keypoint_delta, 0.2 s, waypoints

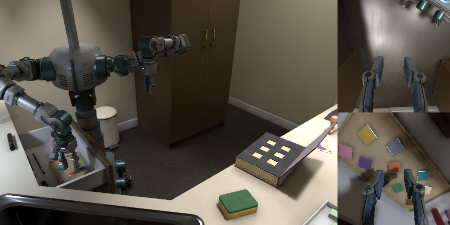R -414 690 848, 0 100 1, -100 0 7, 36. L -91 462 1134, 1 100 0, -52 0 85, 36. Base. Camera 743, 0 46 89, 100 0 0

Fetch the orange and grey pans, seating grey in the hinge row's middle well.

R499503500500501500500501500 L492520509503499501498499499 B500500500
